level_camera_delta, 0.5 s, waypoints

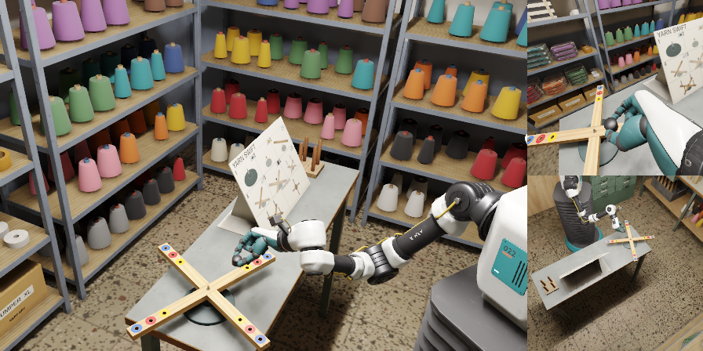R -17 881 999, -66 71 -24, -35 -1 94, 11, tips 16 29 124, 15 64 125, 7 45 62, -10 43 56, -22 42 51. Base. Camera 1044, 3 52 85, 100 -6 0

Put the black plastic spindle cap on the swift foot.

R457533491500484499489t504528489i505473489m500500500r500500500l501500500
